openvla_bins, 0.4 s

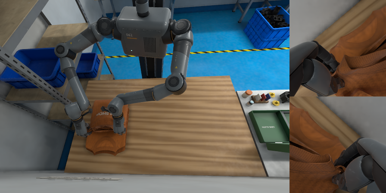R -381 233 904, 8 31 95, 3 95 -31, 2, tips 14 40 122, 24 57 124, 6 59 125, -13 51 121. L -166 215 890, 8 31 95, -1 -95 32, 3, tips 15 -38 123, 24 -58 125, 6 -58 125, -13 -53 122. Base. Camera 957, -8 -48 -87

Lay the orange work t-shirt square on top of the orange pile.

128 129 128 128 128 128 0 128 128 128 128 128 128 128 128 128 128 128 128 128 129 129 129 128 127 0 128 128 128 128 128 128 128 128 128 128 128 128 128 128 128
